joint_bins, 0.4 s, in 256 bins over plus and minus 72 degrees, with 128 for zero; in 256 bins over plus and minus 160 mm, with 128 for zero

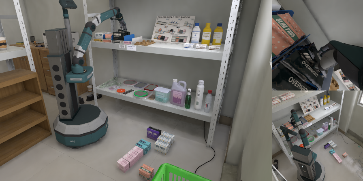R joints -48 24 49 76 -21, 454 440 1043, 11 -19 -97, 43 89 -13, 19, tips 14 30 125, 21 64 126, 4 63 125. Torso joints 348. Base. Camera 683 -1653 1253, -4 92 -40, 100 4 -1

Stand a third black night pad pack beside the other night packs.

128 127 131 126 128 10 128 128 128 128 128 128 128 128 128 128 128 128 128
